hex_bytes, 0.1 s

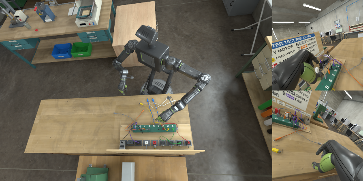R -320 1362 659, 7 97 -23, -47 -17 -86, 15, tips 15 26 125, 16 68 126, 6 43 74, -10 40 66, -22 39 59. L 2 1263 343, -62 78 -6, 54 47 70, 20, tips 15 -22 124, 15 -71 126, 7 -43 74, -10 -40 66, -21 -39 60. Base. Camera 1492, -13 89 44, 99 15 0

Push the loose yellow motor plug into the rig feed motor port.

9047FD8848477CA7ECD928008008008008008008008008008008008008008008007FC8027FE800800800C95800800800800800800800800800800800800800800800800800800
